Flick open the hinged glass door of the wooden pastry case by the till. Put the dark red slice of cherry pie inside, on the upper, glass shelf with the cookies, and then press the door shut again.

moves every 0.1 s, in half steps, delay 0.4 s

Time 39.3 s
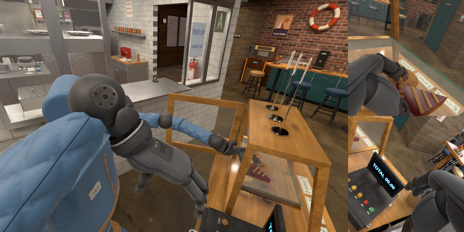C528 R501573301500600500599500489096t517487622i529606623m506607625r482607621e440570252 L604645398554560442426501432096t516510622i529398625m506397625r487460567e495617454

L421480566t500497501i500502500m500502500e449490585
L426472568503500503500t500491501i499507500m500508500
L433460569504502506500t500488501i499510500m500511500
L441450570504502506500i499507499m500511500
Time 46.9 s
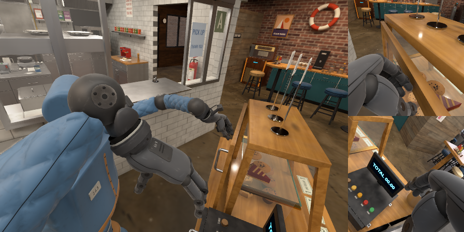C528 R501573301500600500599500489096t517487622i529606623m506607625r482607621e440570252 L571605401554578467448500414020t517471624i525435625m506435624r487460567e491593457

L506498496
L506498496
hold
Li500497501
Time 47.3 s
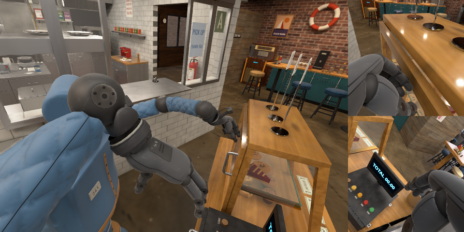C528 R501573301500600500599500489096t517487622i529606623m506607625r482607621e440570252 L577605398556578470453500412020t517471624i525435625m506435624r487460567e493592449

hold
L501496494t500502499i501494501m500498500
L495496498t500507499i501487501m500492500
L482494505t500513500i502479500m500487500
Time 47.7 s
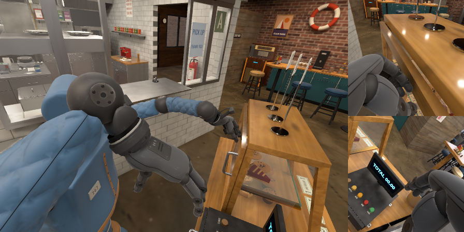C528 R500573302500600500599500489096t517487622i529606623m506607625r482607621e440570252 L578605398556578471454500411018t517471624i525438624m506435624r487460567e493593448

L462492521t500517500i503473499m500484500
L440488532t500514500i502484499m500487500e486494553
L422484542i500496500e479492563
L414486545500500500500i500504501e475496566
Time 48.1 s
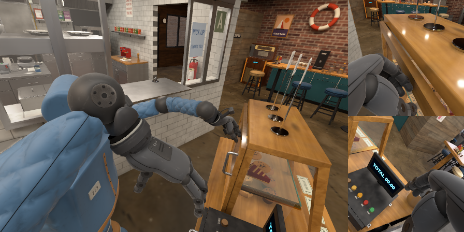C528 R501573301500600500599500489096t517487622i529606623m506607625r482607621e440570252 L577605398556578471454500411028t517475623i526431625m506430625r487460567e493593450

L421490540e478500556
L435490533e477496547
L455492524e483492529
L471494516e487492519
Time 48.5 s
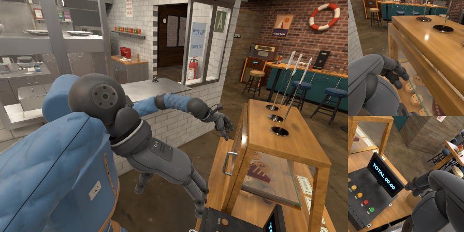C528 R500573301500600500599500490096t517487622i529606623m506607625r482607621e440570252 L564603405557577471453500411060t516491623i527412624m506416625r487460567e488592463

L484496506
hold
L497498501
hold
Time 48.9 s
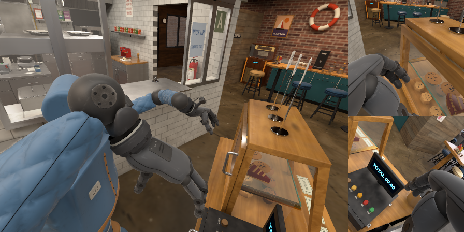C528 R501573301500600500599500489096t517487622i529606623m506607625r482607621e440570252 L552601411557577471454500411060t516491623i527415625m506415625r487460567e484590471

hold
L497496501
L497496503
L498496504
hold
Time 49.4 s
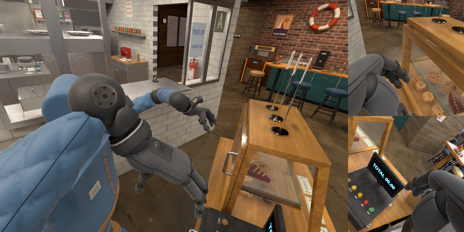C528 R501573301500600500599500489096t517487622i529606623m506607625r482607621e440570252 L551601412556577471454500411060t516491623i527415625m506415625r487460567e484590471

hold
hold
hold
hold
hold
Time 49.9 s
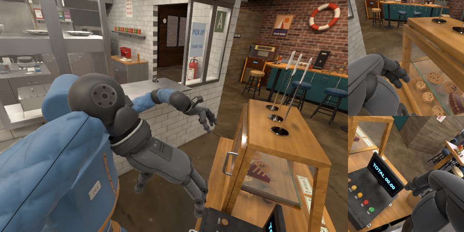C528 R501573301500600500599500489096t517487622i529606623m506607625r482607621e440570252 L551601412556577471453500412060t516491623i527415625m506415625r487460567e484590472

hold
hold
hold
hold
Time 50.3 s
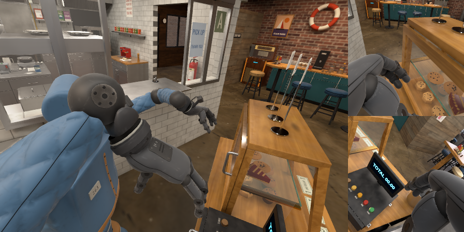C528 R501573301500600500599500489096t517487622i529606623m506607625r482607621e440570252 L551601412556577471453500411060t516491623i527415625m506415625r487460567e484590472

hold
hold
hold
hold
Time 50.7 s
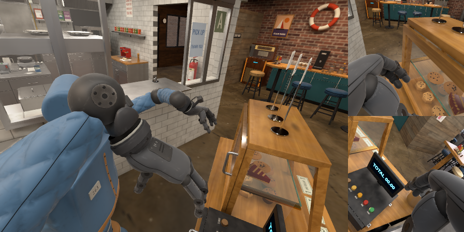C528 R501573301500600500599500489096t517487622i529606623m506607625r482607621e440570252 L551601412556577471453500411060t516491623i527415625m506415625r487460567e484590472

done
